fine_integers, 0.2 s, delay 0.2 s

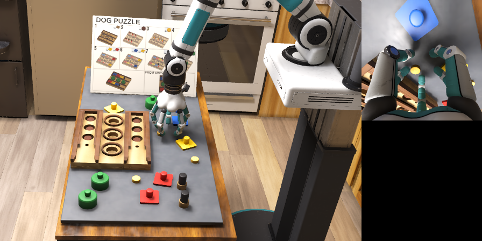R 500 40 44, 0 0 -100, 0 100 0, 60, tips 0 -38 147, 38 -12 147, 23 31 147, -23 31 147, -36 -12 147. Base. Camera 664 1519 1033, -11 -83 -54, -99 8 9
49962,3991,4375,-59,31397,45,6033,0,-3774,14682,3768,-1217,14651,2257,3096,14681,-2256,3112,14716,-3650,-1207,14701,0,0,0

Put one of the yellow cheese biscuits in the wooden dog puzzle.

49956,4015,3101,-194,31411,30,4694,0,-3110,14580,3191,-1020,14551,1848,2567,14581,-1743,2415,14617,-2880,-989,14603,-20,-11,1
